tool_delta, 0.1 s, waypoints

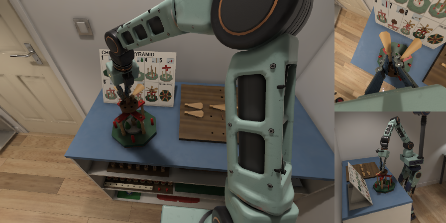R -186 459 513, -21 94 25, 81 2 58, 13. Base. Head 5 48. Camera 680, 0 74 67, 100 0 0

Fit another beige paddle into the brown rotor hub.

R501500498500499500487 B500500500 E500500
